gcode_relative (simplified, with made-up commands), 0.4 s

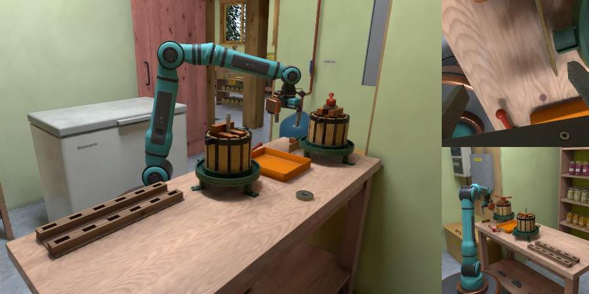R 21 641 133, 0 0 -100, 70 71 0, 110. Base. Camera 1502 406 500, -95 -5 -32, -6 100 0

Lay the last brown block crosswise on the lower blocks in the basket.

G91 G1 X-43.1 Y49.3 Z-50.4 A0.0 B0.0 C-0.3 S110.0
